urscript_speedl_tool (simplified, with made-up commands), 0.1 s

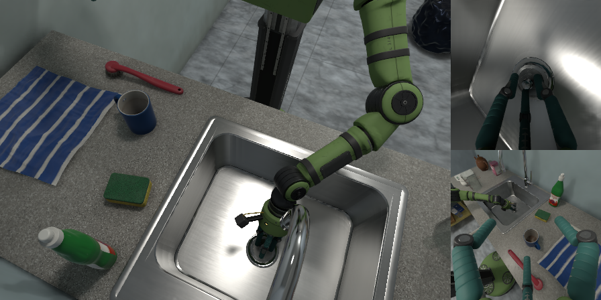R -255 326 517, 40 50 -77, -70 -39 -60, 102. L 110 805 125, -19 86 -48, -64 26 72, 31. Camera 1572, 1 89 46, 100 -1 0

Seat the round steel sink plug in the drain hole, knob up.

right: speedl(in_tool([0.000, 0.000, 0.000, 0.00, 0.00, 0.00]), a=5)
right: rq_move(0)
left: speedl(in_tool([0.014, -0.007, -0.067, 0.00, 0.00, 0.00]), a=5)
left: rq_move(177)
